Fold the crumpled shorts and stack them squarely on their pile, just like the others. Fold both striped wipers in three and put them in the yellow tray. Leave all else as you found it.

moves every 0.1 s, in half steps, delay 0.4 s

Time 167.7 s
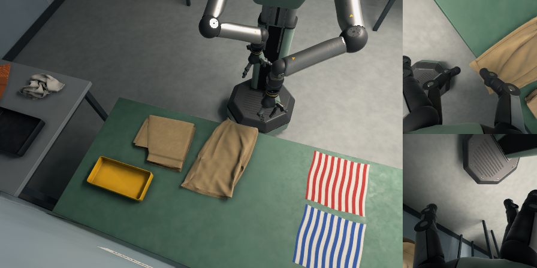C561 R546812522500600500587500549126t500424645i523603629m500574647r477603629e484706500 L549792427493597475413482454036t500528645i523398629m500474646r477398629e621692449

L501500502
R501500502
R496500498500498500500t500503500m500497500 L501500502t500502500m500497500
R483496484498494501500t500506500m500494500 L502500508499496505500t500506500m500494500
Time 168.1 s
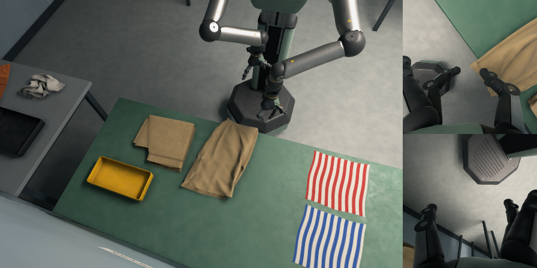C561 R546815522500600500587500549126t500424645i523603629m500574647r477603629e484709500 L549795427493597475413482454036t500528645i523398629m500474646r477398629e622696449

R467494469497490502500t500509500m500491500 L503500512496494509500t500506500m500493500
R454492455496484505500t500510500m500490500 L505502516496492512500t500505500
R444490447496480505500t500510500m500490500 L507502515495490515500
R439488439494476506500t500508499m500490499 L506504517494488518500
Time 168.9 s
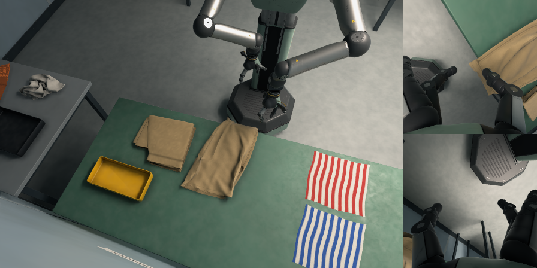C561 R536813513498600497581504559107t500436645i523603629m500561647r477603629e476703501 L550795429486595472418473449049t500534645i523398629m500467646r477398629e628698450

R452492436492468510500t500508500m500488500 L505510516494488520500
R465494442486470508500t500509500m500488500e486492511 L505510516495488519500
R475498447482474509500t500509500m500495500e480512517 L504510514495488519500
R483500452477478509500t500509500m500495500e488514512 L503510512493488519500
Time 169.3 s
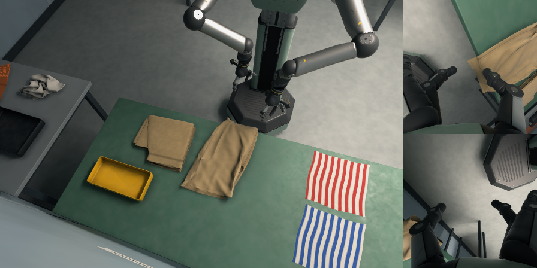C561 R522811497494599491566510574088t500443645i523603629m500549647r477603629e466696506 L551797432476591466428460443050t500534645i523398629m500467646r477398629e637702451

R484500454474480511500t500509500e491512508 L501510513490490518500
R487500456471482510500t500509500e487518513 L500510512487494517500
R490500461473482509500t500500499e479528522 L500512512483496515500
R491500463473482509500t500508499i500499501m500485497r500497502e474530527 L500514512482496513500
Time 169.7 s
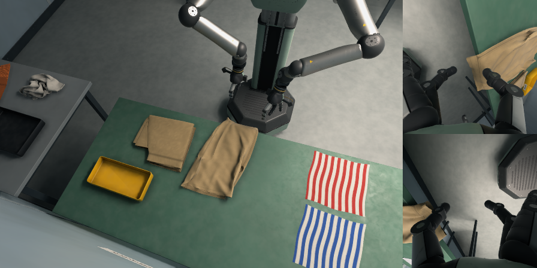C561 R514810484491598481547522585066t500452645i523603629m500536647r477603629e462694509 L552799435467586460440448439050t500534645i523398629m500467646r477398629e646706454

R494500466473482509500t500502500i500500499m500499500r500500501e474526527 L497514511481496514500
R494500471472480508500t500505500e475520532 L497516511481496514500
R497502476470482509500m500507501r500502499e482512520 L497518511481496514500
R498502478470486509500i500502498e498504504 L495518510482496516500e470540509
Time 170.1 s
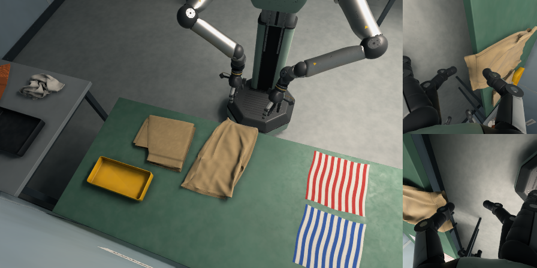C561 R511810473487591461532541585055t500461645i523603629m500534647r477603629e459698512 L552802437460577451451436441050t500534645i523398629m500467646r477398629e651711457

R501502483471490506500i500502498e516496483 L494516509482496516500e473552517
R501504486473494505500e535492465 L495516508484496512500e474554518
R506504487473496502500e529518478 L497514507486496511500e476550519
R506506487475498501500i500502498e507558515 L497512507486496511500e479548522
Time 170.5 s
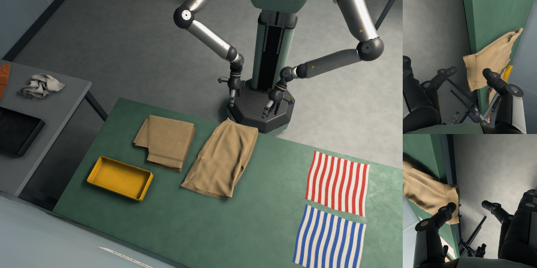C561 R509811465488580441517560578050t500464645i523599632m500531646r477602629e454703517 L551806439454565440459424449050t500534645i523398629m500467646r477398629e649715458

R502510492476498503500i500505496e500590538 L494512509486496511500e479550527
R499510491474498504500e512592535 L491514508486496508500e481550530
R501514490473498505500e529588524 L491516508485496509500e481554535
R506518487468498505500e547590520 L494522509482496513500e480562545
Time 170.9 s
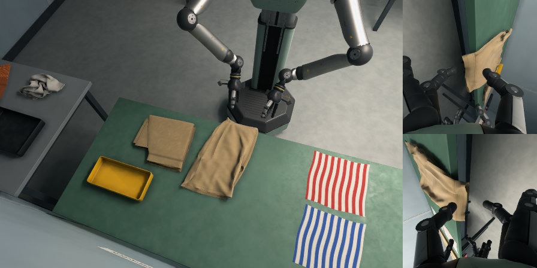C561 R510811461488566426511575565050t500465645i523598633m500533646r477603629e459704513 L550809440451554432468416457050t500534645i523398629m500467646r477398629e644726462

R510520489465498505500i500502498e556590522 L493524507482496513500e479562550
R512518493467498504500e551582530 L493522507484496512500e478554549
R511516495473498502500e541570533 L493516507486496511500e479544543
R508512498480498503500i500502498e532552530 L494512506489496509500e484534535
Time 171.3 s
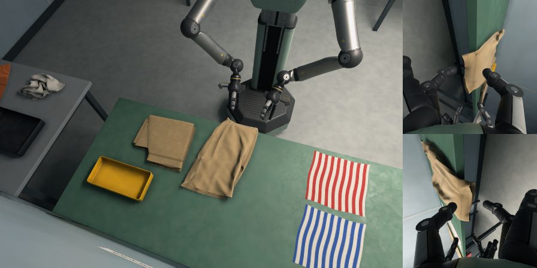C561 R509814458486552416508585552050t500465645i523601631m500533646r477603629e461722520 L548812441449543425475410465050t500534645i523398629m500467646r477398629e640737468

R504508500485500502500i500503497e524536520 L496510505493498504500e490524525
R505504501e513520511 L499504503497500502500
hold
hold
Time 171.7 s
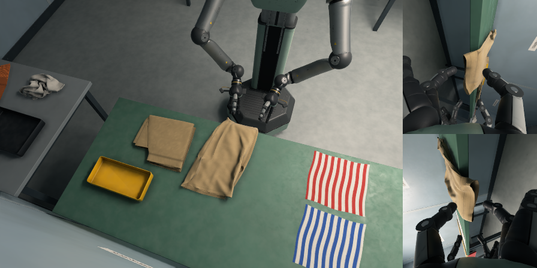C561 R511817456486532406505595532050t500465645i523601631m500533646r477603629e471739526 L547817442448529420484404475050t500534645i523398629m500467646r477398629e636748478

R499498503
R498500501t500497500m500503500 L498500501t500503500m500497500
R498504497t500493500m500507500 L495504499t500507500m500494500
R498510489t500490500m500509500e499506510 L490508495t500510500m500491500e496508512
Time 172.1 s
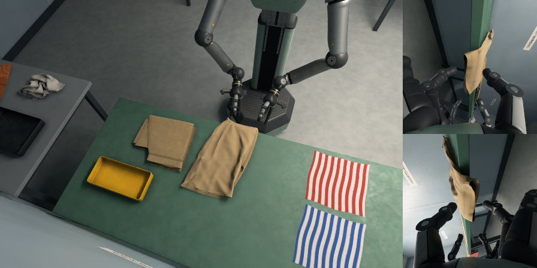C561 R512818456486526404504597526050t500465645i523601631m500533646r477603629e474744529 L546818443448526418486403478050t500534645i523398629m500467646r477398629e635752481

R498514485t500492500e499510514 L488512488e498510515
R496514482e501510513 L486514485m500495500e493510511
R496514479m500502500e501510513 L482514483
R494512475e499510514 L480510479
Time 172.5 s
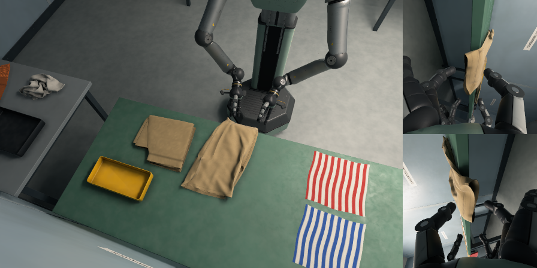C561 R511819455486526404504597526058t500462645i523601631m500537646r477603629e474744529 L545819442448526419486403478057t500538645i523398629m500463646r477398629e634752482

R492508472e499508514 L481506476
R494504471500498500500e498508513 L483502475
R496498470e497506511 L483498475
R497498472e500504507 L484498474
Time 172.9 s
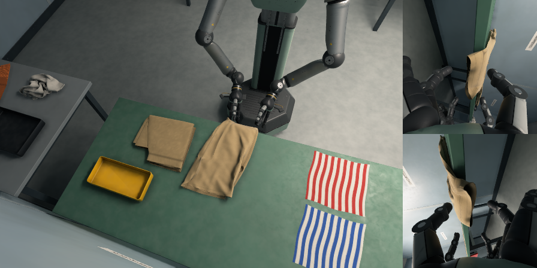C561 R510823450486526404504597526069t500456645i523601631m500542646r477603629e475747532 L542822438448526418486403478069t500544645i523398629m500457647r477398629e633754484

R496496470 L484496474
R496496470 L486496473
R496492470 L485494472
R494490475 L488490477
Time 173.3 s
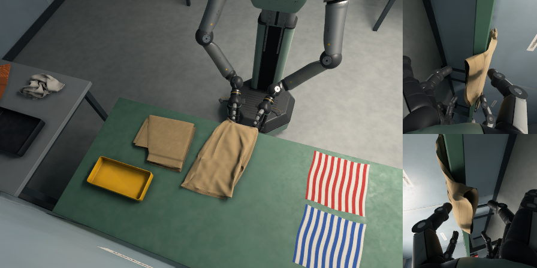C561 R509824443486526404504597526069t500456645i523601631m500542646r477603629e475749535 L538823432448526418486403478069t500544645i523398629m500457647r477398629e629754483

R497482488 L494482490
R501478497 L499478498
R501480502 L501480502
R501486502 L501486502
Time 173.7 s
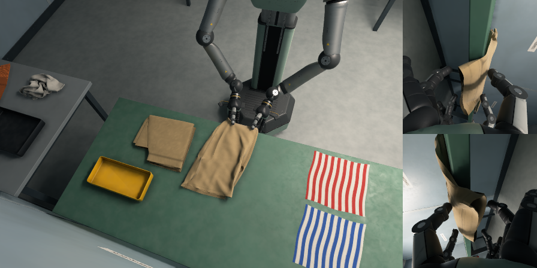C561 R508823437486526404504597526069t500456645i523601631m500542646r477603629e475749534 L534822426448526418486403478069t500544645i523398629m500457647r477398629e626753482

R501492502 L500492500
hold
hold
hold
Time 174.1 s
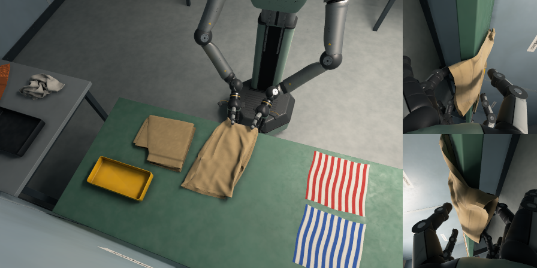C561 R507819435486526404504597526069t500456645i523601631m500542646r477603629e473746533 L534819425448526418486403478069t500544645i523398629m500457647r477398629e628751480

Rt500503500i500502498m500497500 L502498503t500497500m500503500
R502498503t500506500m500494500 L503498505t500494500m500506500
R501498506t500510500m500490500 Lt500490500m500510500
R501498506t500512500m500489500 L501498506t500488500m500511500
R501498506t500512500m500488500 Lt500488500m500512500
Rt500512500m500488500 L503498505t500488500m500512500
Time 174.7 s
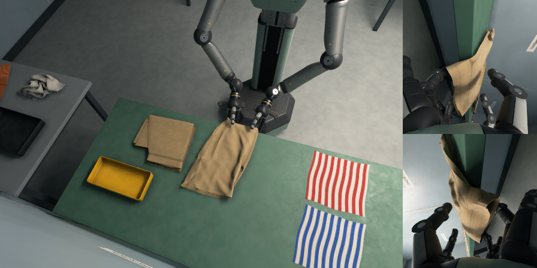C561 R507819435486526404504597526069t500456645i523600631m500542646r477603629e473746533 L534818425448526418486403478069t500544645i523398629m500458647r477398629e628750480

R501498506t500512500m500488500 Lt500488500m500512500
Rt500504499m500494499 L503498505t500496499i500500501m500506499r500501501
R501498506t500514496i500500499m500480493r500497502 Lt500487496i500502502m500519493r500503503
Rt500523491i500497502m500467484r500495505 L501498506t500498500i500500501m500502500r500499500
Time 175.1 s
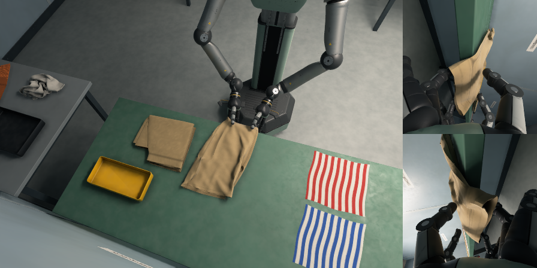C561 R508819436486526404504597526046t500467645i523600632m500531647r477603629e473746533 L534818426448526419486403478046t500533645i523398629m500469647r477398629e628751480

R503498505t500527488i500495504m500464480r500494505 Lt500497500m500503500r500499500
R503496505t500520492i500495504m500478489r500494505 L503498505t500489497i500504503m500514495r500504503
R501498506t500514495i500496503m500486495r500494505 Lt500479491i500506505m500529485r500506505
R500498504t500508498i500497502m500494499r500493505 L502498503t500484494i500506505m500522490r500508507
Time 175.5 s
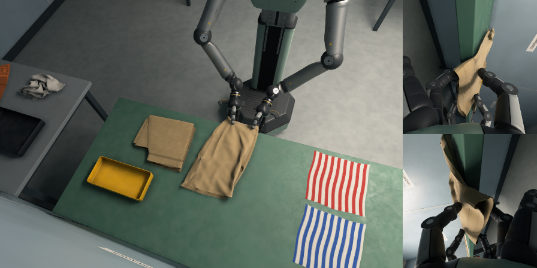C561 R508819437486526404504597526023t500477644i523599632m500518645r477602630e472746534 L535818427448526419486403478023t500523644i523398629m500482645r477398630e629751480

R501498506t500505499m500497501r500493505 L501496506t500491497i500506505m500509497r500505504
R501498506t500504499i500498501m500500501 Lt500495499i500506505m500504500r500504503
R501498506t500503500m500501502r500496502 L503498505t500497500i500507505m500501501r500504503
Rt500502500m500502501r500499500 Lt500498500i500507504m500499501
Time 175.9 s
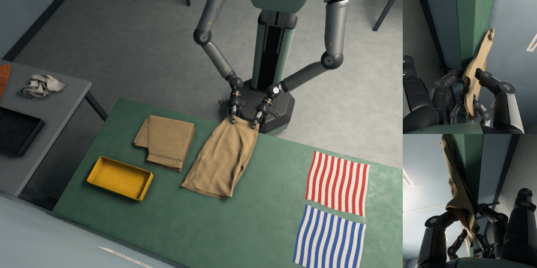C561 R508819438486526404504597526002t500486642i523591638m500505641r477595636e472746534 L535818427448526419486403478003t500515642i523401632m500494641r477403634e629751480

Rt500501500m500502501r500502499 L502498503t500499500i500502501m500498501r500501500
Ri500502499m500502501r500501499 Lt500499500i500501500m500498501r500497498
Rt500500501i500503497m500502501r500503498 Lt500500501m500498502r500495496
Ri500505496m500502501r500505496 Li500498498m500498502r500492494
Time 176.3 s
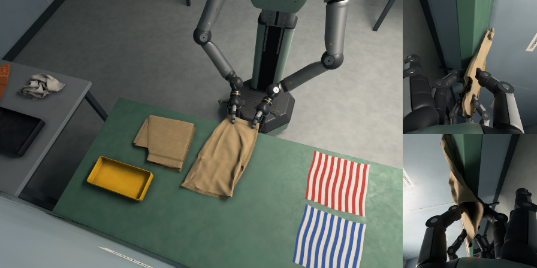C561 R508819439486526404504597526004t500485643i523588640m500508644r477588641e472746534 L535818428448526419486403478004t500515643i523408638m500493643r477409639e629751480

Rt500499501i500506495r500507495 Li500495497m500498501r500493494
Ri500506496r500506496 Li500494496m500501500r500493494
Rt500502499i500505497m500497499r500505497 Lt500497499i500494496m500504499r500493494
Rt500511495i500501500m500484493r500500499 Lt500489496i500498499m500516493r500494496
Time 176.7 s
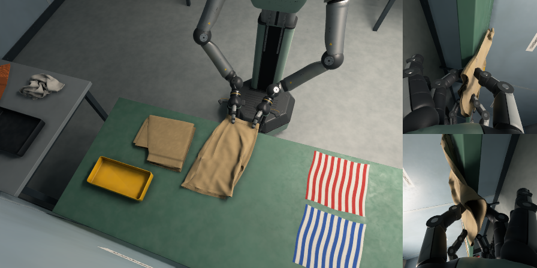C561 R508819439486526404504597526008t500485644i523590639m500511645r477588640e472746534 L535818428448526419486403478008t500515644i523412640m500490645r477410639e629751480

Rt500520490i500497502m500471484r500499500 Lt500480490i500503502m500529483r500497498
Rt500525486i500496503m500466477r500497502 Lt500474486i500507504m500534477r500501501
Ri500495503m500468478r500498501 Li500507504r500505503
R502498503i500493504m500468479r500499501 Li500507504r500505504
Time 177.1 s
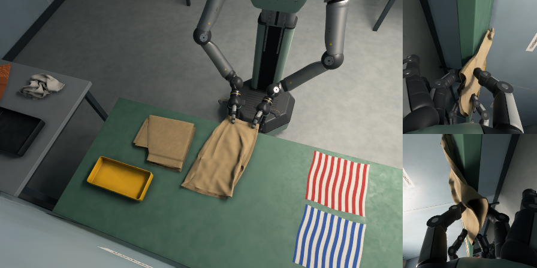C561 R508819439486526404504597526009t500485645i523597634m500512646r477597634e472746534 L535818428448526419486403478008t500515645i523406636m500489646r477407637e629751480

Ri500493504 Li500506504r500505503
Ri500493504r500501499 Li500506503r500506504
Ri500493504 Li500507503r500505503
Ri500493504 Li500506503r500505503
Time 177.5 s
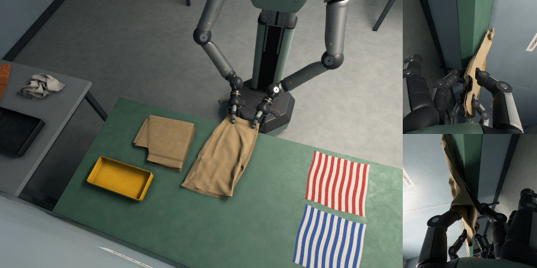C561 R508819439486526404504597526002t500487644i523593637m500506643r477590639e472746534 L535818428448526418486403478002t500513644i523411639m500493644r477406637e629751480

Ri500493503r500497502
Rr500495503
R500494500i500497501 L500496500r500502501
R498480497502500499500r500498501 L500480496503500501500
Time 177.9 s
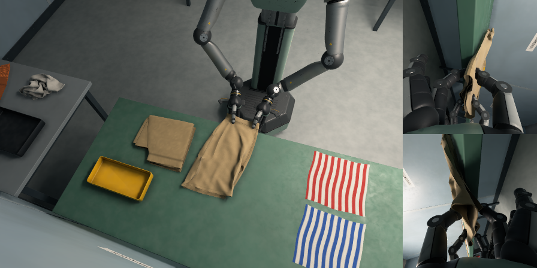C561 R508819439486526404504597526001t500487644i523585642m500506643r477589640e472746534 L535818428448526418486403478002t500513644i523419643m500493644r477413641e629751480

R496462493504502495500r500498501 L498462492505498501500
R494442487505502492500 L496444486508498502500r500502501
R494430483505500492500r500498501e452450487 L494432483510500501500
R494420483506500491500 L494418483510500501500e532450457
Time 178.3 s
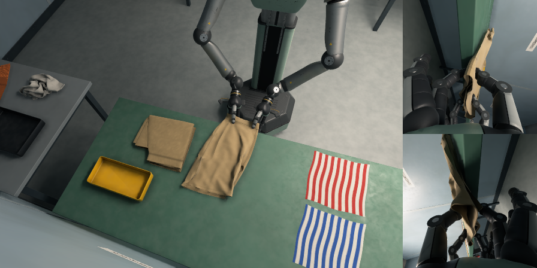C561 R508818439486526404504597526001t500487644i523578645m500506643r477585642e472746534 L535818428448526419486403478002t500513644i523422645m500493644r477416643e629751480

R495414484509500492500 L495414484512500500500
R495410489510500494500r500498501 L496410486512500500500r500501500
R497410490509500495500 L497412490511500498500
R497410490510500497500 L498410492510500497500r500501500
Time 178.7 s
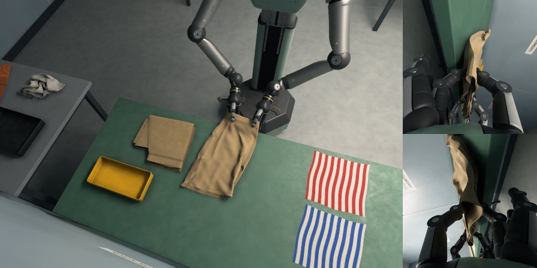C561 R507807436487530405508595529001t500487644i523578645m500506643r477583643e464739532 L534807425449530420487405472002t500512644i523422645m500493644r477418644e635745474

R497410490510500497500 L497410490510500497500r500503501
R498408492510500497500 L497410490510500497500
R499410491510500497500 L496410493510500497500
R499412491510500497500 L496412493510500497500
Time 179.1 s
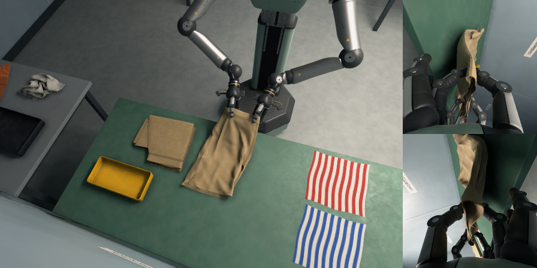C561 R506789433488537408513593536001t500487644i523578645m500506643r477582644e453727533 L533789422449537422487408464002t500512644i523422645m500493644r477419644e642734467

R498412492510500497500 L496414493510502497500
R499414494510500497500 L499416494510502497500
R497422495509500499500e505502490 L500420496508500498500
R498426497509498499500e513500476 L498424497507500496500
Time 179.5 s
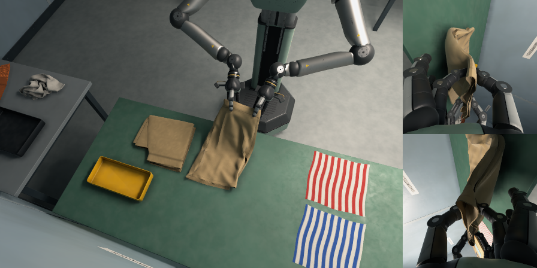C561 R505770430489544411516589542001t500487644i523578645m500506643r477581644e445717537 L532769420450544425485411458002t500512644i523422645m500493644r477422645e649726463

R497426495508498498500e521496466 L497428495507500496500
R498432497508500498500 L499432494507500496500e402554520
R498442497508502498500 L500442496507500496500e395536512
R499452498506502499500 L497452499507500496500e422488480
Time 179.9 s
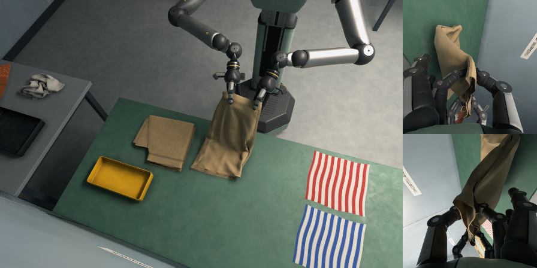C561 R505752428490550414518586548001t500487644i523578645m500506643r477581644e444716538 L531751418451550428483414452002t500512644i523422645m500493644r477422645e649729465

R500454500507500500500 L496452500505500497500e476406433
R502452499507500500500e507450465 L498452501505500497500e518346410
R502442499506500499500e500424465 L505446497507498496500e527326421
R502434499508500498500e498408471 L507438496510498497500e515336444
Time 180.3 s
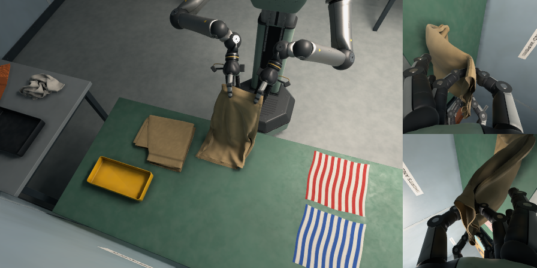C561 R504738427492554416520583552001t500487644i523578645m500506644r477581644e448715531 L531737417452554431481417448002t500512644i523422645m500493644r477422645e631740469

R500426500508502498500e499398475 L503428498510500497500e506352468
R497416499508502498500e500384481 L500416500511500495500e500358481
R498410501510500497500e505380492 L500410500511500495500e499370494
R500408500511500495500e508382502 L500408500510500497500e498380504
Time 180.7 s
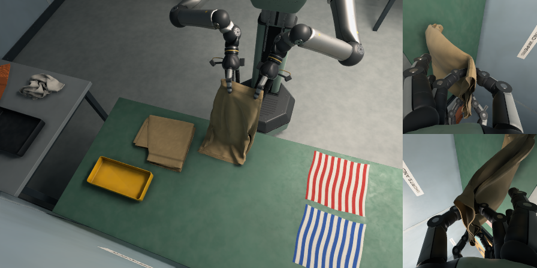C561 R504727426493558419520580556001t500487644i523578645m500507644r477581644e449704524 L530727416453557433480419445002t500512644i523422645m500493644r477422645e631712453

R500412500510500497500e513390506 L500412500510500497500e500392512
R501422502508500498500e515406509 L503424501510502497500e499408517
R501436502506500499500e514424512 L503438501507502496500e499424517
R501452502506500499500e513442511 L501452502505500497500e499442517
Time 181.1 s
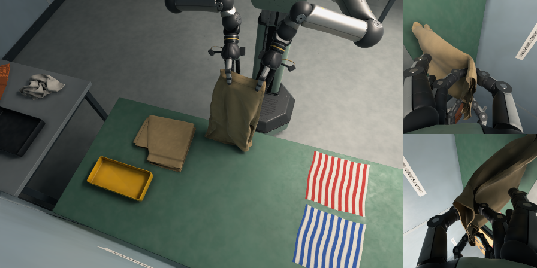C561 R503711426494563423523576560002t500487644i523578645m500507644r477581644e449680520 L531710415455563437478424439002t500512644i523422645m500493644r477422645e632681449

R501468502e510464508 L501468502e497462511
R501484502e504484502 Le501484506
hold
hold
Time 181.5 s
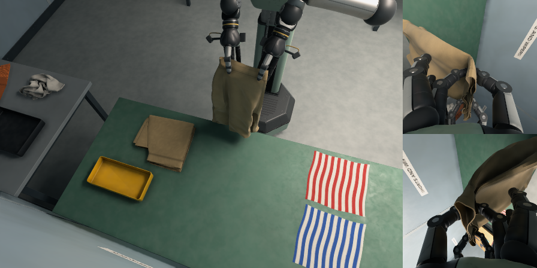C561 R503694425495568427524572565002t500487644i523578645m500507644r477581644e452658523 L531694415456568441476428435002t500512644i523422645m500493644r477422645e632660452

hold
L500496504
hold
hold
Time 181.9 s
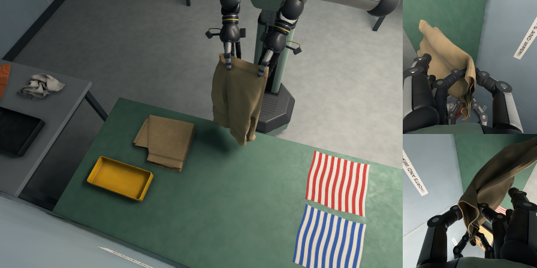C561 R503691425495569428524571566002t500487644i523578645m500507644r477581644e453653524 L531690415457569442475429434002t500512644i523422645m500493644r477422645e632655454

hold
hold
hold
hold
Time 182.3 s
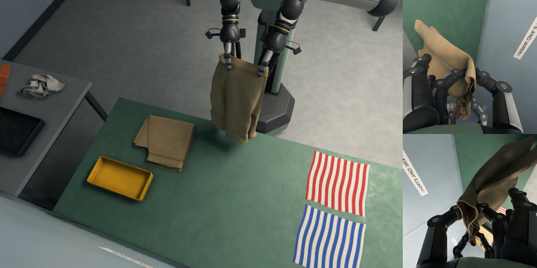C561 R503691425495569428524571566002t500487644i523578645m500507644r477581644e453653524 L531690415456569442475429434002t500512644i523422645m500493644r477422645e632655454

hold
L502498503
hold
hold
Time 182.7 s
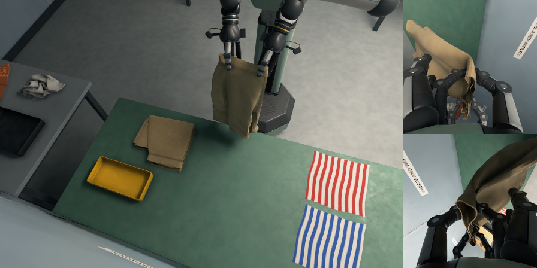C561 R503691425495569428524571566002t500487644i523578645m500507644r477581644e453653524 L531690415457569442475429434002t500512644i523422645m500493644r477422645e632655454

hold
hold
hold
hold
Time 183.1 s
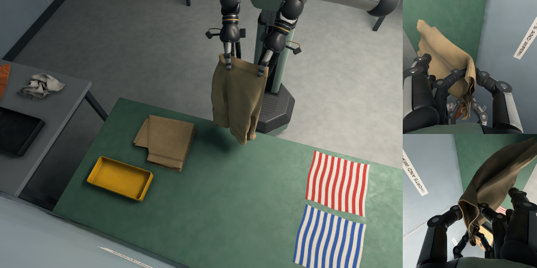C561 R503691425495569428524571566002t500487644i523578645m500507644r477581644e453653524 L531690415456569442475429434002t500512644i523422645m500493644r477422645e632655454

hold
hold
hold
hold
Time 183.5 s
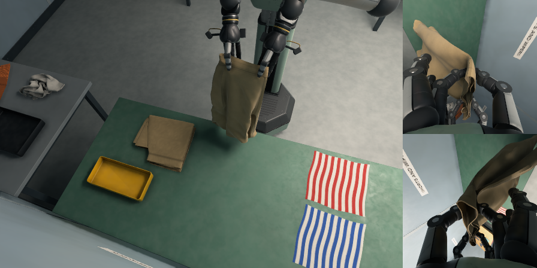C561 R503691425495569428524571566002t500487644i523578645m500507644r477581644e453653524 L531690415456569442475429434002t500512644i523422645m500493644r477422645e632655454

hold
hold
hold
hold
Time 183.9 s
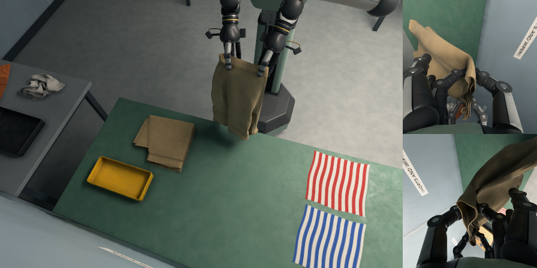C561 R503691425495569428524571566002t500487644i523578645m500507644r477581644e453653524 L531690415456569442475429434002t500512644i523422645m500493644r477422645e632655454

hold
hold
hold
hold
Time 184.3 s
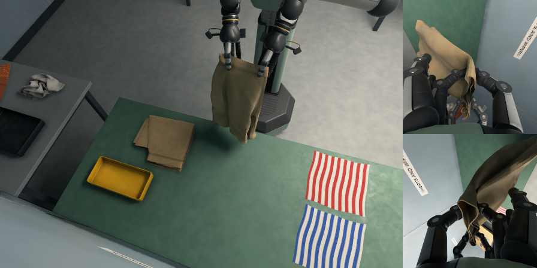C561 R503691425495569428524571566002t500487644i523578645m500507644r477581644e453653524 L531690415456569442475429434002t500512644i523422645m500493644r477422645e632655454

hold
hold
hold
hold
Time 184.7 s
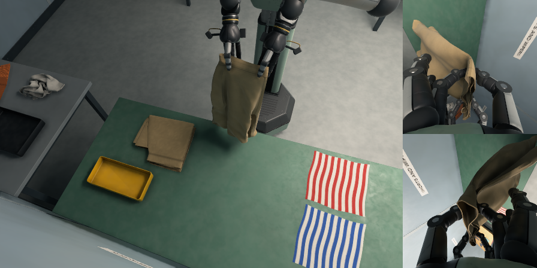C561 R503691425495569428524571566002t500487644i523578645m500507644r477581644e453653524 L531690415456569442475429434002t500512644i523422645m500493644r477422645e632655454

hold
hold
hold
hold
